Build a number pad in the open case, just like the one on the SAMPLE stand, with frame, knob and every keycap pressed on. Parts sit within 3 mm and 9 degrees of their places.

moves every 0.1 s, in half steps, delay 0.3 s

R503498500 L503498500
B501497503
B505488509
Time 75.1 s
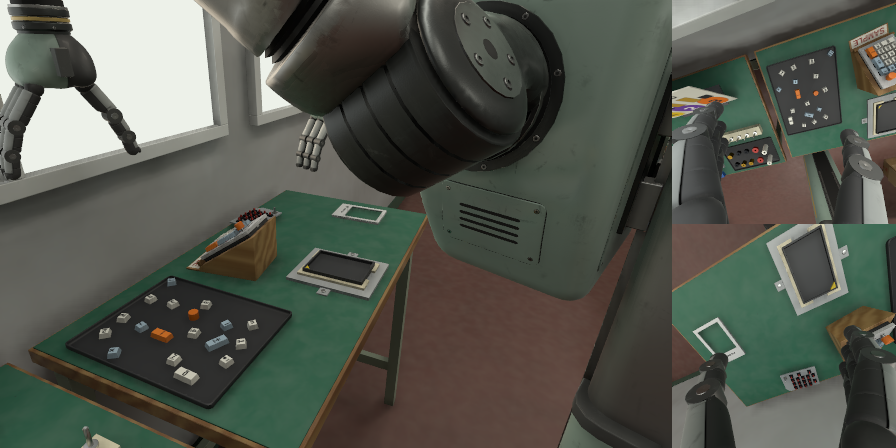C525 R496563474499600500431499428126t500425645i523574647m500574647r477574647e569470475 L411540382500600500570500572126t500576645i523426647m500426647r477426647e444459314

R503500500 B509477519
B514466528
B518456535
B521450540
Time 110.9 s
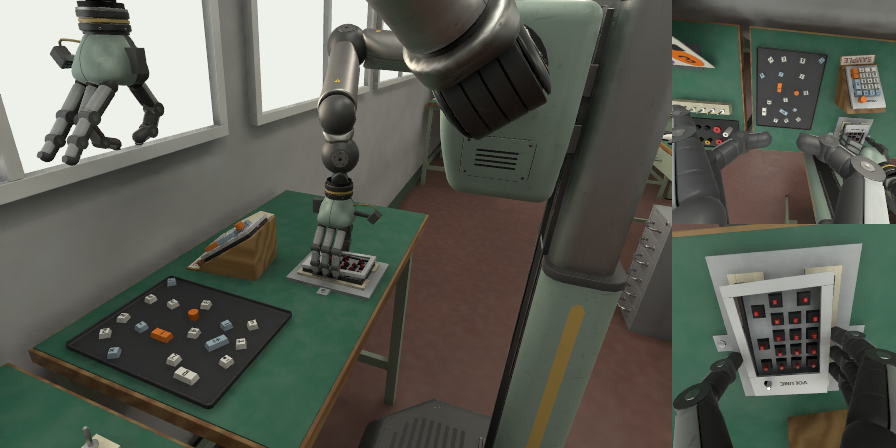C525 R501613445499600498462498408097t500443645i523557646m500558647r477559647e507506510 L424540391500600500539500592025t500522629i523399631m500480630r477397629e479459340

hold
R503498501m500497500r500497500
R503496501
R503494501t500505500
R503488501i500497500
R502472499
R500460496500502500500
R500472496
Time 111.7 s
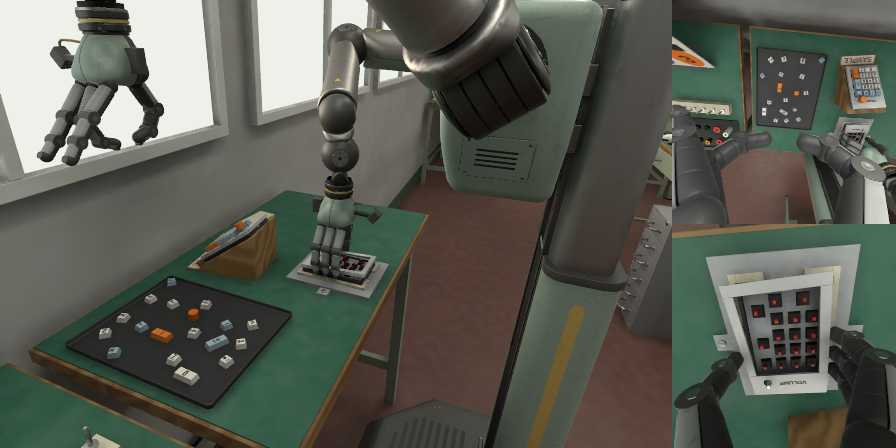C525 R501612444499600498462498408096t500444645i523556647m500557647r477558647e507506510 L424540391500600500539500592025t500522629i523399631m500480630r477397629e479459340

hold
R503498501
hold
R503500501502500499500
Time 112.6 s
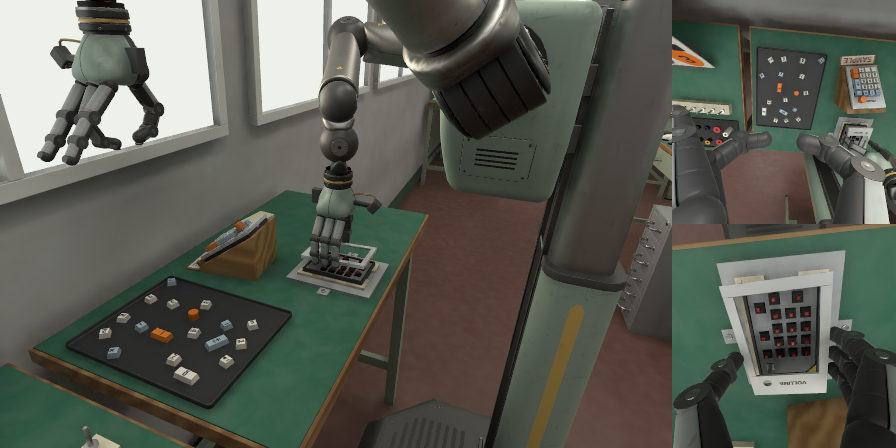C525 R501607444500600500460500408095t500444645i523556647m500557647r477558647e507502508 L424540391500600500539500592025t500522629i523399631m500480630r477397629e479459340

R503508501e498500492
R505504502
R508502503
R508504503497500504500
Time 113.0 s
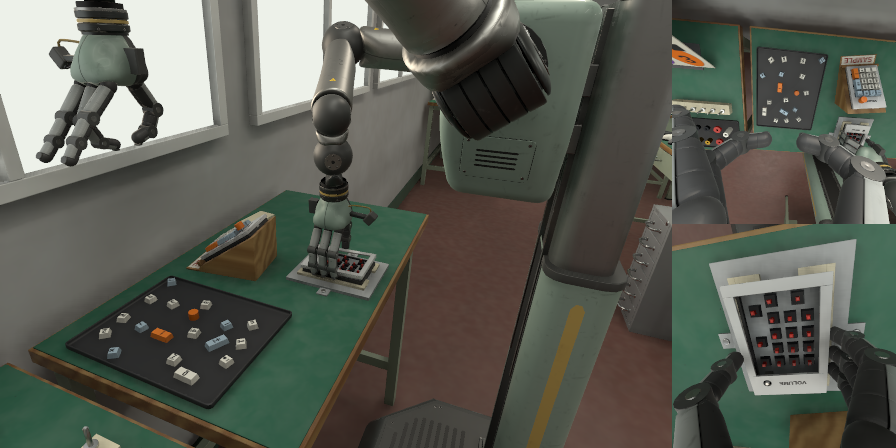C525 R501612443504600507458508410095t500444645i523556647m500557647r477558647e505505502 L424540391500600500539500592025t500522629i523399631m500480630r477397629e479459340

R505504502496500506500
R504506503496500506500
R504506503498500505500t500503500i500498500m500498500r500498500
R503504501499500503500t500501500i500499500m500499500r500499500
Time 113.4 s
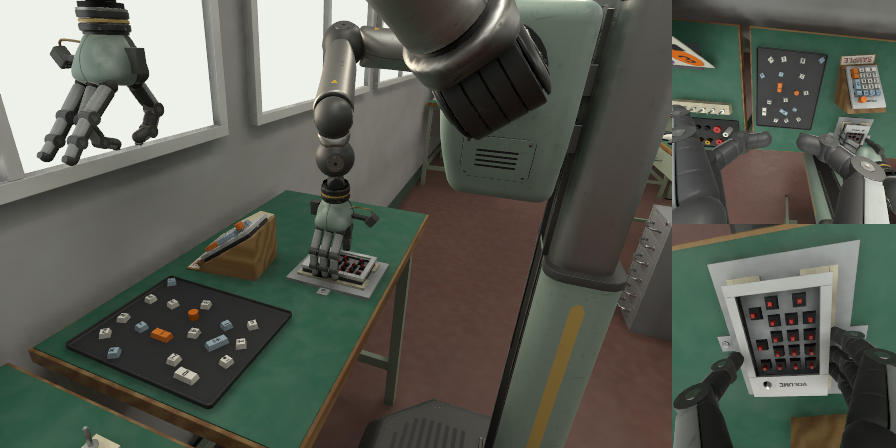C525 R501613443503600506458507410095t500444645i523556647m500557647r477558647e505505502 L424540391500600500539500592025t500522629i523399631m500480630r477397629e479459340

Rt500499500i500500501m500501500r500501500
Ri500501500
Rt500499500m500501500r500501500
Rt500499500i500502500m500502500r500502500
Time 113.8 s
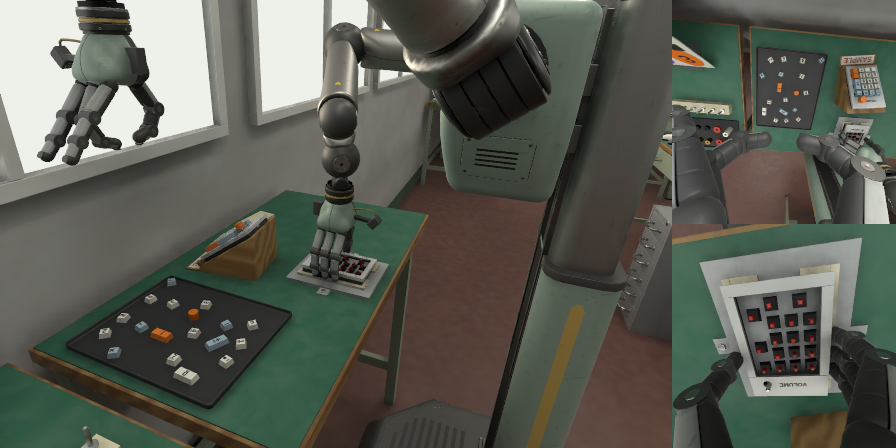C525 R501614443499600504458503409096t500443645i523556646m500557646r477558646e505506504 L424540391500600500539500592025t500522629i523399631m500480630r477397629e479459340

Rt500497500i500504500m500504500r500503500
Ri500505500m500504500
Rm500504500r500501500
Ri500504500
Rm500501500
Rm500499500
hold
Ri500498500
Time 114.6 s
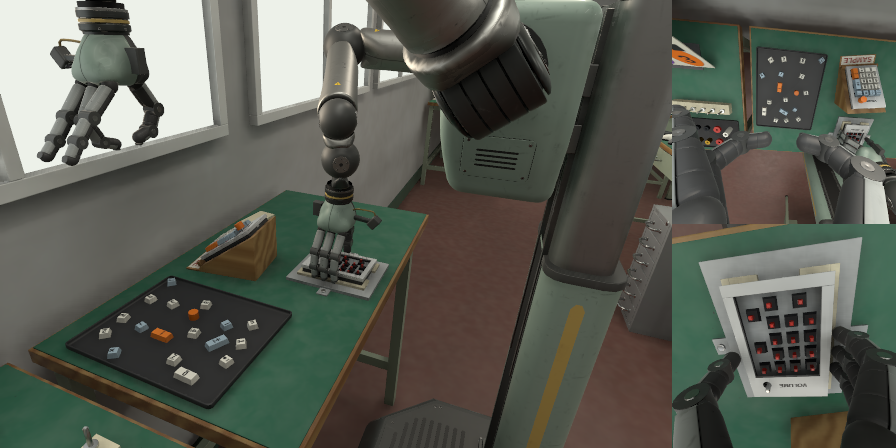C525 R501614443499600504458503409105t500440645i523562646m500563647r477561647e505506504 L424540391500600500539500592025t500522629i523399631m500480630r477397629e479459340

Rm500499500r500499500
hold
R504496503i500498500m500499500
R504492503m500499500
hold
R500496500t500499500m500499500
hold
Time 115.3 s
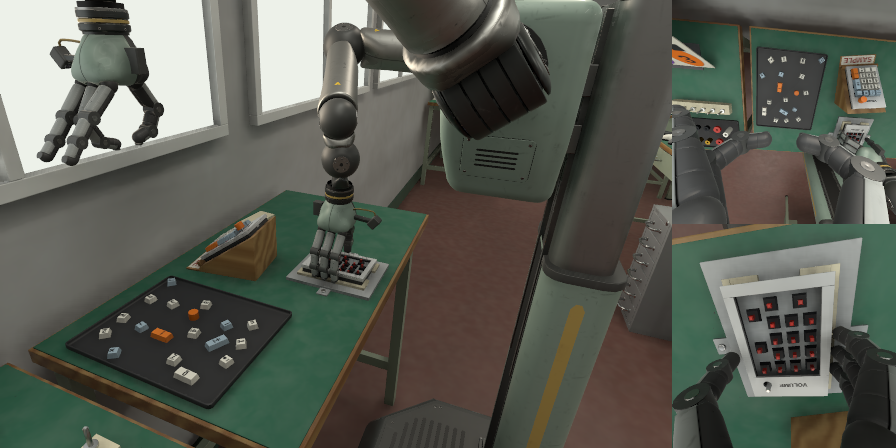C525 R501613444499600504458503409105t500439645i523561646m500562646r477561646e505506504 L424540391500600500539500592025t500522629i523399631m500480630r477397629e479459340

Rt500499500
R503498501498498501500
R502494504494496501500t500499500
R501492506488494499500
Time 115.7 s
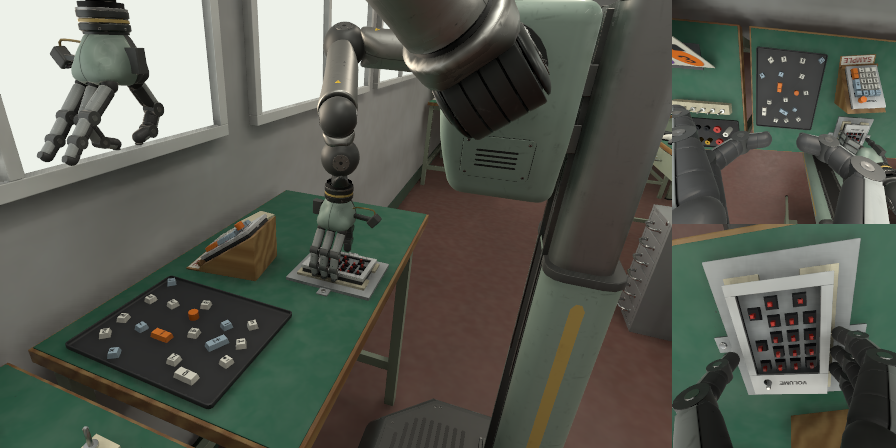C525 R501613444500600504458504409104t500439645i523561646m500561646r477561646e505505504 L424540391500600500539500592025t500522629i523399631m500480630r477397629e479459340

R503500505491496500500
R504508503
R503508501
R502502499
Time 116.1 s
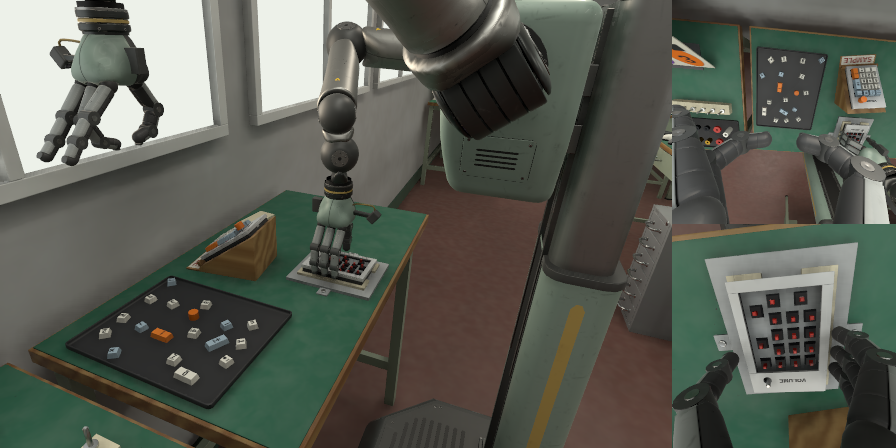C525 R501612444500600499460499408105t500438645i523560646m500561646r477561646e507505508 L424540391500600500539500592025t500522629i523399631m500480630r477397629e479459340

hold
Rt500502500i500498500m500498500r500498500
Rt500505500i500494500m500494500r500495500
Rr500495500
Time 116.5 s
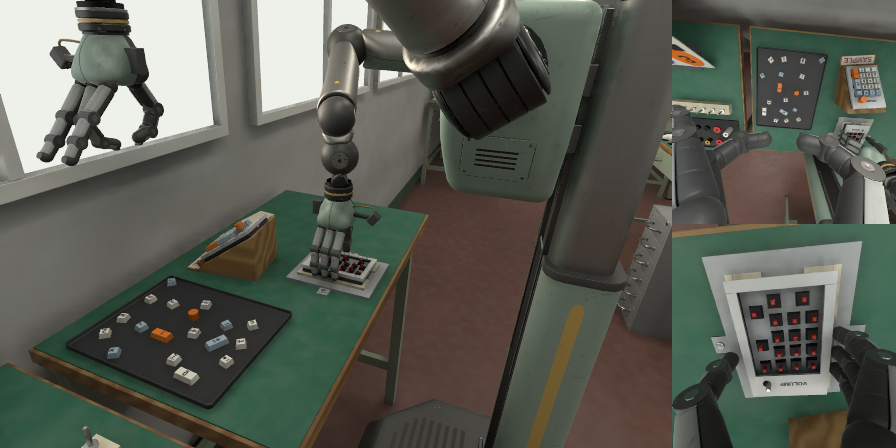C525 R501613444499600499461498408105t500438645i523560646m500561646r477561646e507506509 L424540391500600500539500592025t500522629i523399631m500480630r477397629e479459340

Ri500494500m500494500r500499500
Rt500503500i500500501m500500501
hold
Rt500500501i500497501m500497501r500497501
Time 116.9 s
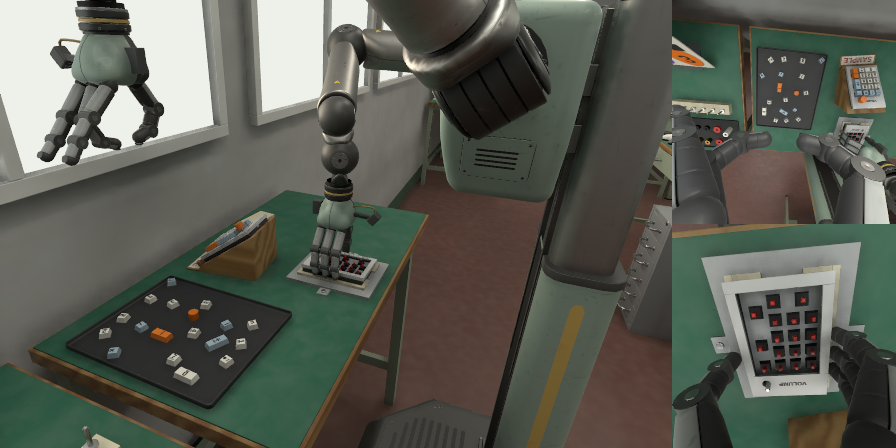C525 R501613444499600498461498408098t500442645i523557646m500557646r477558646e507506509 L424540391500600500539500592025t500522629i523399631m500480630r477397629e479459340

Rt500503501i500494500m500494500r500495501
hold
hold
hold
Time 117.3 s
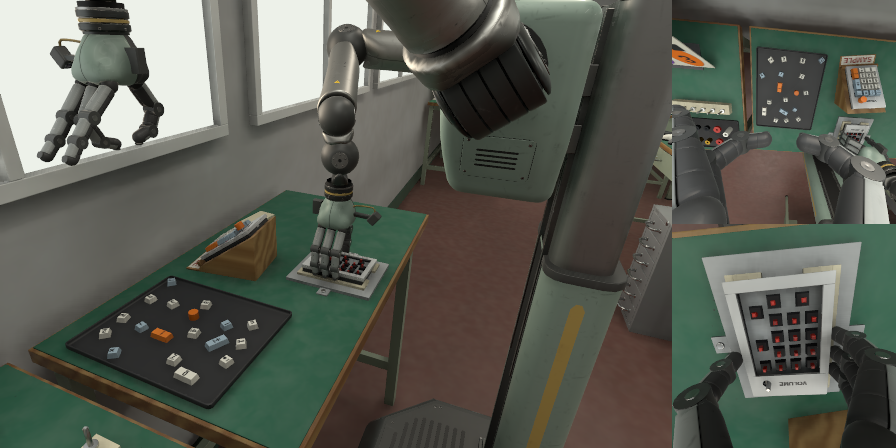C525 R501613444499600498461498408097t500442645i523558647m500558647r477558647e507506509 L424540391500600500539500592025t500522629i523399631m500480630r477397629e479459340

hold
R504498503
R504496503
R504492503
R504486503
R503472501
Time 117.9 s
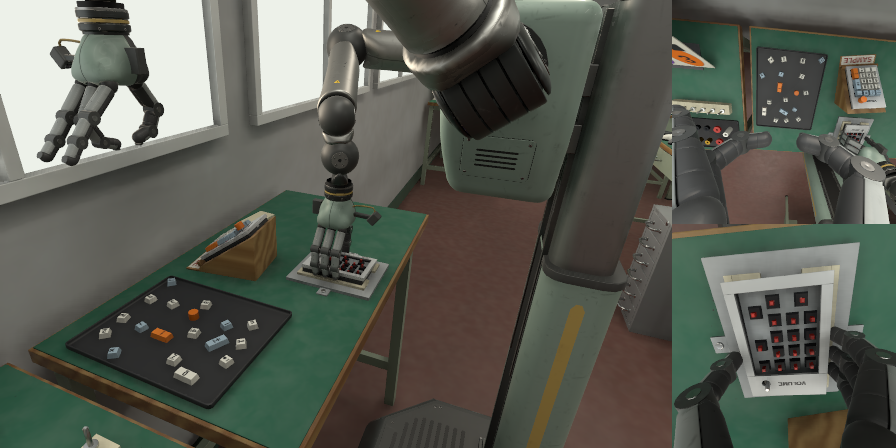C525 R501613444499600498461498408096t500443645i523556646m500556646r477557647e507506509 L424540391500600500539500592025t500522629i523399631m500480630r477397629e479459340

R499460498500498500500t500503500i500496500m500495500r500496500
R499468498i500496500
Rt500503500r500497500
Rt500504500i500497500m500497500r500497500
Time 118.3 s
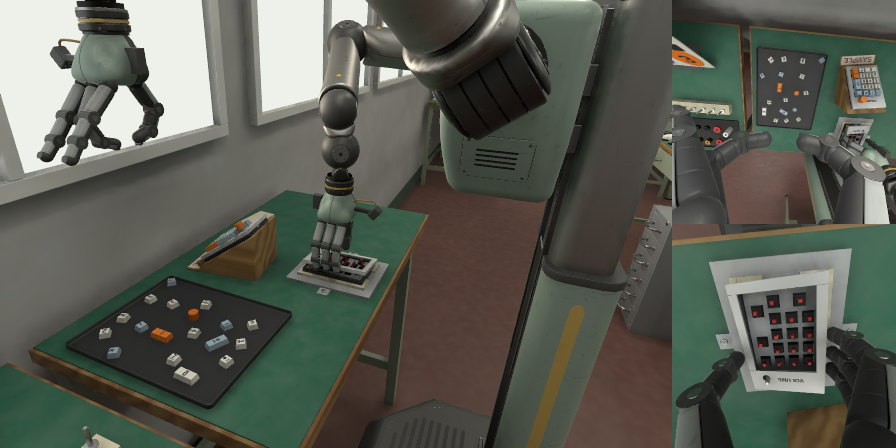C525 R501609444499600498461498408092t500445646i523554646m500554646r477555647e507504510 L424540391500600500539500592025t500522629i523399631m500480630r477397629e479459340

Rt500499499i500498500m500498500r500500499
Rt500501499i500495500m500495500r500497499
Rt500503499i500494500m500494500r500495499
Rt500504500r500494500
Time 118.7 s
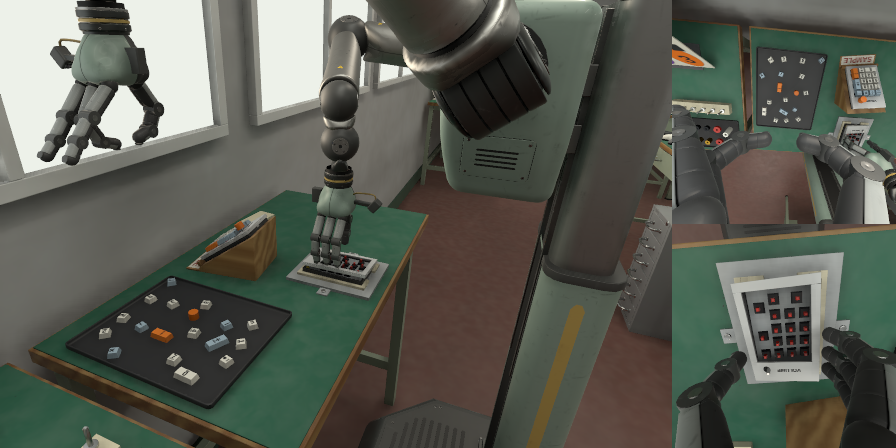C525 R501606443499600498462498408085t500448645i523550646m500550646r477552647e508502510 L424540391500600500539500592025t500522629i523399631m500480630r477397629e479459340

Rt500504500i500495500m500494500r500494500
Rt500504500i500495500m500495500r500494500
Ri500495500m500495500r500494500
Rt500504500i500495500m500495500r500495500
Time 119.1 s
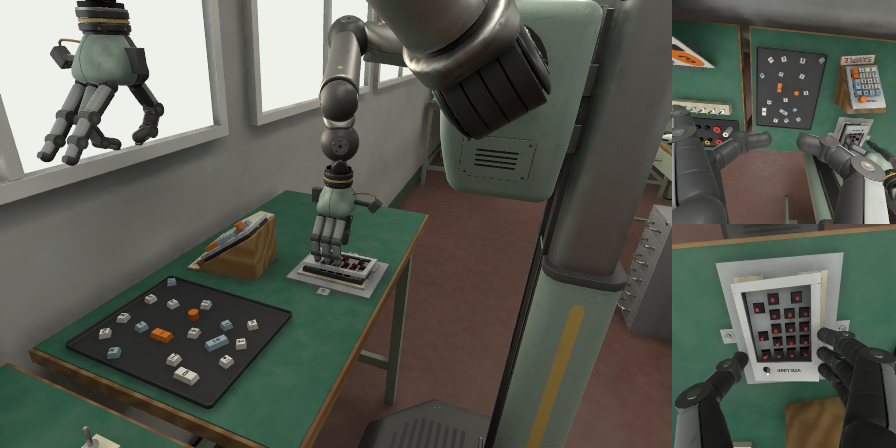C525 R501606443499600498462498408077t500450645i523545646m500545646r477547646e508502510 L424540391500600500539500592025t500522629i523399631m500480630r477397629e479459340

Rt500504500i500495500m500495500r500494500
Rt500504500i500495500m500495500
Rt500505500i500495500m500495500r500495500
Rt500505500i500495500m500495500r500495500
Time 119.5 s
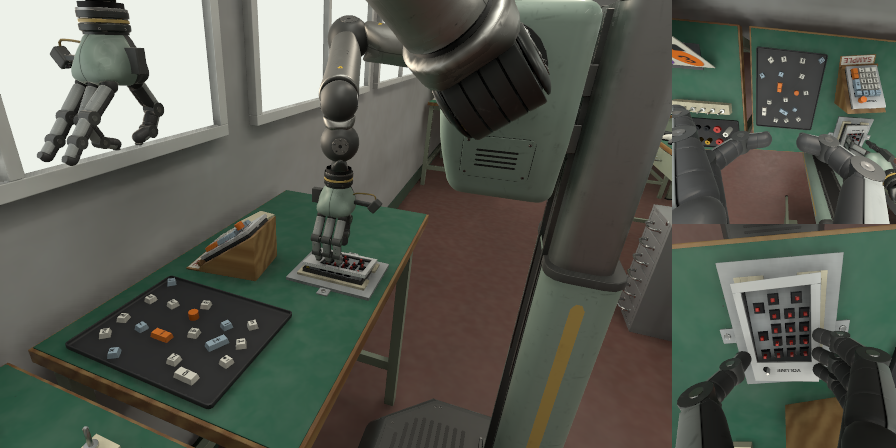C525 R501606443499600498462498408069t500453645i523540646m500540646r477541646e508502510 L424540391500600500539500592025t500522629i523399631m500480630r477397629e479459340

Rt500505500i500495500m500495500
Rt500505500i500495500m500495500r500495500
Rt500505500i500495500m500495500r500496500
Rt500505500i500495500m500495500r500496500
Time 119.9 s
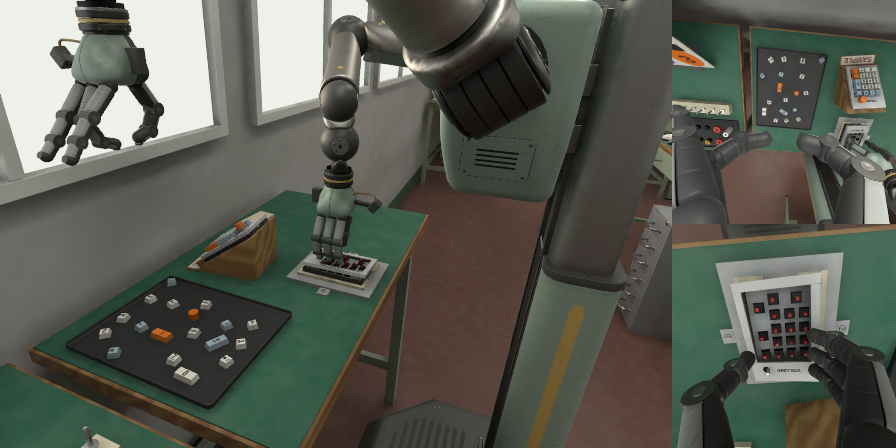C525 R501606443499600498462498408058t500458645i523534646m500534646r477535646e508502510 L424540391500600500539500592025t500522629i523399631m500480630r477397629e479459340

Rt500505500i500495500m500495500r500496500
Rt500505500i500495500m500495500r500496500
Rt500505500i500495500m500495500r500496500
Rt500505500i500495500m500495500r500496500
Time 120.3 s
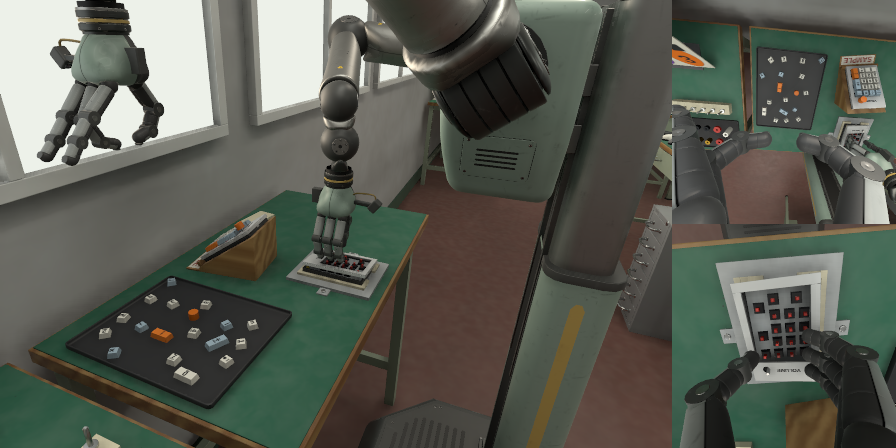C525 R501606443499600498462498408047t500463645i523528646m500528646r477531646e508502510 L424540391500600500539500592025t500522629i523399631m500480630r477397629e479459340

Rt500505500i500495500m500495500r500496500
Rt500505500i500495500m500496500r500496500
Rt500505500i500495500m500496500r500496500
Rt500505500i500495500m500496500r500496500
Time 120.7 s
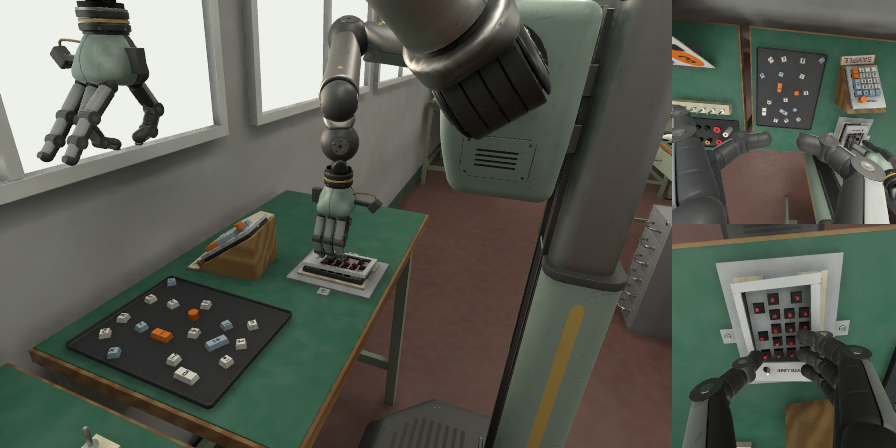C525 R501606443499600498462498408036t500468645i523522646m500522646r477526646e508502510 L424540391500600500539500592025t500522629i523399631m500480630r477397629e479459340

Rt500505500i500495500m500496500r500496500
Rt500505500i500495500m500496500r500496500
Rt500505500i500495500m500496500r500496500
Rt500505500i500495500m500496500r500496500
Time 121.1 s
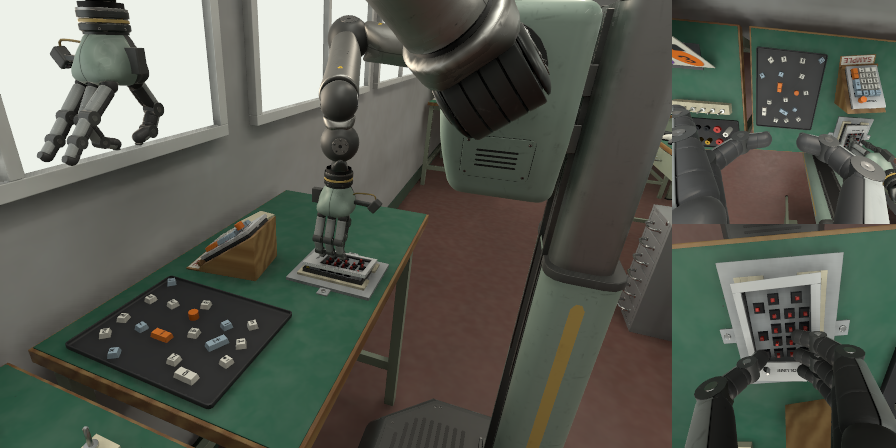C525 R501606443499600498462498408026t500474645i523517646m500518646r477522646e508502510 L424540391500600500539500592025t500522629i523399631m500480630r477397629e479459340

Rt500505500i500495500m500495500r500496500
Rt500505500i500495500m500495500r500496500
Rt500505500i500495500m500495500r500496500
Rt500505500i500495500m500495500r500496500
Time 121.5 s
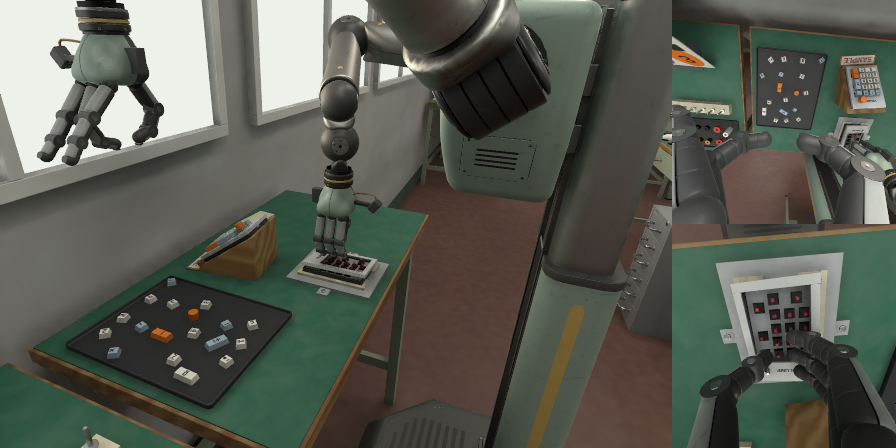C525 R501606443499600498462498408016t500479645i523511647m500513646r477517646e508502510 L424540391500600500539500592025t500522629i523399631m500480630r477397629e479459340

Rt500505500m500495500r500496500
Rt500505500m500496500r500496500
Rt500505500r500496500
Rt500501500i500505500m500504500r500500501
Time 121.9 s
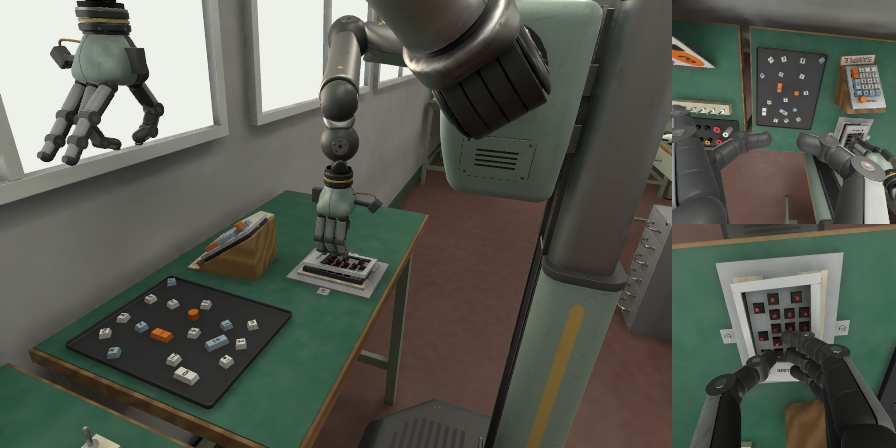C525 R501606443499600498462498408006t500484645i523506647m500508647r477513646e508502510 L424540391500600500539500592025t500522629i523399631m500480630r477397629e479459340

R507494496502500499500t500497500i500510500m500509500r500504500
R511488490t500492500i500513500m500512500r500508500
R515488481502502499500t500490500i500513500m500513500r500511500
R518492478t500488500i500513500m500513500r500512500
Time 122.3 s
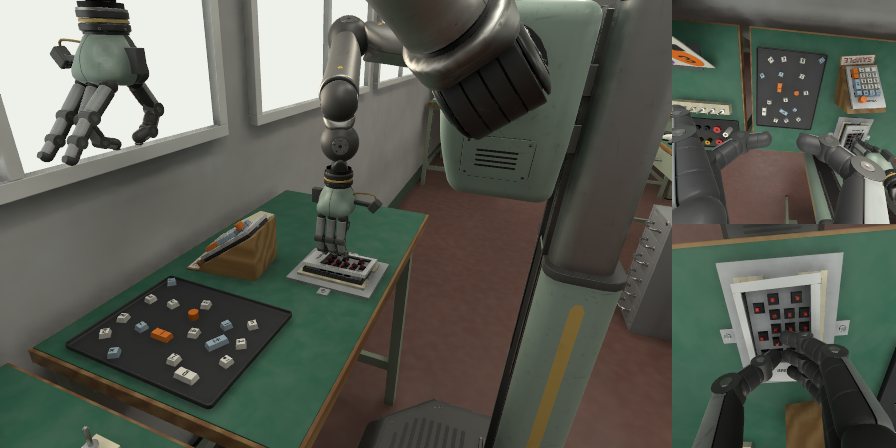C525 R501606443499600498462498408001t500488645i523506647m500506647r477510647e508502510 L424540391500600500539500592025t500522629i523399631m500480630r477397629e479459340

R514496484t500488500i500513500m500513500r500512500
Rt500487500i500512500m500513500r500512500
Rt500487500i500512500m500512500r500512500
Rt500487500i500512500m500512500r500512500
